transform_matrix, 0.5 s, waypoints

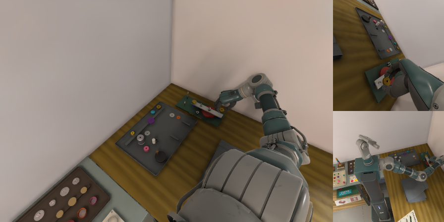R 273 -661 84, 12 -8 -99, 77 63 5, 19, tips 14 28 125, 23 62 125, 6 62 125, -10 43 56, -22 42 51. Base. Head -46 48. Camera 105 -64 683, 47 -47 -75, -72 -70 0
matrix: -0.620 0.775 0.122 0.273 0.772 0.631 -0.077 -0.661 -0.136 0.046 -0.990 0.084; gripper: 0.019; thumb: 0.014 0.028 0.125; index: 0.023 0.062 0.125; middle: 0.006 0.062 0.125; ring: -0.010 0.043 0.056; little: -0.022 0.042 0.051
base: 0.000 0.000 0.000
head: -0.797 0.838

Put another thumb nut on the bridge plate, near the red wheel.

matrix: -0.622 0.775 0.115 0.273 0.772 0.631 -0.078 -0.661 -0.133 0.040 -0.990 0.074; gripper: 0.005; thumb: 0.015 0.042 0.121; index: 0.022 0.057 0.123; middle: 0.006 0.055 0.123; little: -0.021 0.042 0.051
